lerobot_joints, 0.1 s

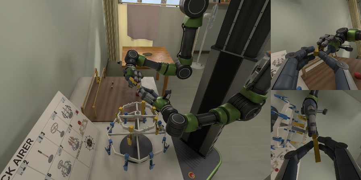R joints 40 -10 119 63 -96 -102, 443 -227 246, 41 90 13, -46 8 88, 5, tips 0 -11 145, 12 12 146, -12 11 147. L joints -22 6 88 91 -93 -21, 452 -170 238, 20 -94 28, -90 -29 -32, 5, tips 0 13 145, 12 -11 147, -12 -8 146. Torso joints 640. Base. Camera 869 262 662, -53 -61 -58, -77 64 3
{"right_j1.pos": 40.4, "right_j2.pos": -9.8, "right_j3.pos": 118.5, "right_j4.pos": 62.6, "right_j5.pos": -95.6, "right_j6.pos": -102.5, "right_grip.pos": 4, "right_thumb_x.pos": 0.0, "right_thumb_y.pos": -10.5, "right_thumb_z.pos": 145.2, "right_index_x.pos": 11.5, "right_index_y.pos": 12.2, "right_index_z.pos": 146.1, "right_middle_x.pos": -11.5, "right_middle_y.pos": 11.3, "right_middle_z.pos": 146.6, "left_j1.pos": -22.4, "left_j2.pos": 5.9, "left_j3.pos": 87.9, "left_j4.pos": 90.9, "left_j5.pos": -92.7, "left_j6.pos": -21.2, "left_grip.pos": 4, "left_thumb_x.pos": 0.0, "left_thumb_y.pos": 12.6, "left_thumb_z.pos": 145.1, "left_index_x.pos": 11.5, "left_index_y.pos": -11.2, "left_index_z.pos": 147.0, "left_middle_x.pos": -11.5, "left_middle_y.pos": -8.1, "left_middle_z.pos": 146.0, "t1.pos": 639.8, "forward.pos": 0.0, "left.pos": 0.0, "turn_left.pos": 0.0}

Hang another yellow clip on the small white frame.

{"right_j1.pos": 40.4, "right_j2.pos": -9.8, "right_j3.pos": 118.5, "right_j4.pos": 62.6, "right_j5.pos": -95.6, "right_j6.pos": -102.5, "right_grip.pos": 3, "right_thumb_x.pos": 0.0, "right_thumb_y.pos": -10.6, "right_thumb_z.pos": 145.2, "right_index_x.pos": 11.5, "right_index_y.pos": 13.2, "right_index_z.pos": 146.6, "right_middle_x.pos": -11.5, "right_middle_y.pos": 11.3, "right_middle_z.pos": 146.6, "left_j1.pos": -22.3, "left_j2.pos": 5.9, "left_j3.pos": 87.9, "left_j4.pos": 90.8, "left_j5.pos": -92.7, "left_j6.pos": -21.2, "left_grip.pos": 0, "left_thumb_x.pos": 0.0, "left_thumb_y.pos": 4.3, "left_thumb_z.pos": 141.9, "left_index_x.pos": 11.5, "left_index_y.pos": -3.1, "left_index_z.pos": 144.1, "left_middle_x.pos": -11.5, "left_middle_y.pos": -4.2, "left_middle_z.pos": 144.5, "t1.pos": 639.8, "forward.pos": 0.0, "left.pos": 0.0, "turn_left.pos": 0.0}
